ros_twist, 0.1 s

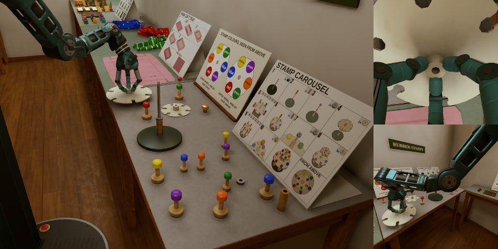R 348 370 915, 0 0 -100, -94 35 0, 21, tips 0 -19 152, 16 9 152, -15 9 151. Base. Camera 559 -897 1451, 3 87 -49, 100 -2 2

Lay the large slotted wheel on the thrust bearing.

twist: {linear: {x: 0.070, y: -0.125, z: 0.188}, angular: {x: 0.00, y: 0.00, z: 0.06}}
gripper: {position: 0.006}
thumb: {thumb_x: 0.000, thumb_y: 0.012, thumb_z: -0.006}
index: {index_x: -0.015, index_y: -0.005, index_z: -0.004}
middle: {middle_x: 0.018, middle_y: -0.007, middle_z: -0.009}
cmd_vel: {linear: {x: 0.000, y: 0.000}, angular: {z: 0.00}}
